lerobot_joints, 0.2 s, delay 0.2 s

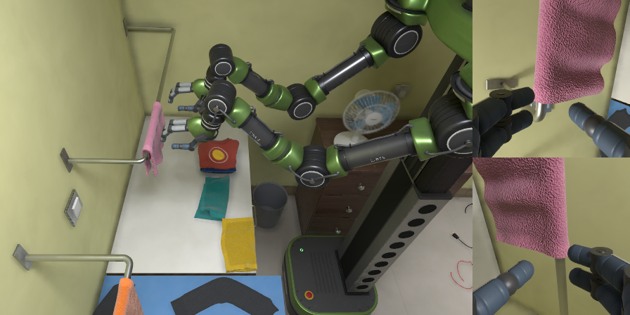R joints -13 46 85 -9 -115 12, 800 -109 1366, 84 -10 -54, 54 0 84, 30, tips 0 -24 145, 12 23 147, -12 23 146. L joints -12 46 85 0 -113 9, 801 75 1366, 84 -9 -54, -54 0 -84, 31, tips 0 25 146, 12 -23 147, -12 -23 147. Torso joints 842. Base. Camera 649 792 2075, -5 -68 -73, -100 2 5
{"right_j1.pos": -13.3, "right_j2.pos": 46.3, "right_j3.pos": 84.8, "right_j4.pos": -9.0, "right_j5.pos": -114.8, "right_j6.pos": 12.4, "right_grip.pos": 24, "right_thumb_x.pos": 0.0, "right_thumb_y.pos": -24.3, "right_thumb_z.pos": 145.3, "right_index_x.pos": 11.5, "right_index_y.pos": 23.1, "right_index_z.pos": 146.7, "right_middle_x.pos": -11.5, "right_middle_y.pos": 23.0, "right_middle_z.pos": 146.4, "left_j1.pos": -12.5, "left_j2.pos": 46.2, "left_j3.pos": 85.1, "left_j4.pos": 0.4, "left_j5.pos": -113.5, "left_j6.pos": 8.6, "left_grip.pos": 24, "left_thumb_x.pos": 0.0, "left_thumb_y.pos": 24.5, "left_thumb_z.pos": 145.9, "left_index_x.pos": 11.5, "left_index_y.pos": -23.2, "left_index_z.pos": 146.6, "left_middle_x.pos": -11.5, "left_middle_y.pos": -23.5, "left_middle_z.pos": 146.8, "t1.pos": 841.5, "forward.pos": 0.0, "left.pos": 0.0, "turn_left.pos": 0.0}

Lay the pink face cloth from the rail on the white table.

{"right_j1.pos": -13.0, "right_j2.pos": 48.2, "right_j3.pos": 82.4, "right_j4.pos": -9.1, "right_j5.pos": -114.5, "right_j6.pos": 12.7, "right_grip.pos": 24, "right_thumb_x.pos": 0.0, "right_thumb_y.pos": -24.9, "right_thumb_z.pos": 145.1, "right_index_x.pos": 11.5, "right_index_y.pos": 23.3, "right_index_z.pos": 146.8, "right_middle_x.pos": -11.5, "right_middle_y.pos": 23.8, "right_middle_z.pos": 146.3, "left_j1.pos": -12.4, "left_j2.pos": 48.0, "left_j3.pos": 82.8, "left_j4.pos": 0.8, "left_j5.pos": -113.0, "left_j6.pos": 8.4, "left_grip.pos": 25, "left_thumb_x.pos": 0.0, "left_thumb_y.pos": 24.4, "left_thumb_z.pos": 146.0, "left_index_x.pos": 11.5, "left_index_y.pos": -24.2, "left_index_z.pos": 146.8, "left_middle_x.pos": -11.5, "left_middle_y.pos": -23.6, "left_middle_z.pos": 146.8, "t1.pos": 841.5, "forward.pos": 0.1, "left.pos": 0.0, "turn_left.pos": 0.0}
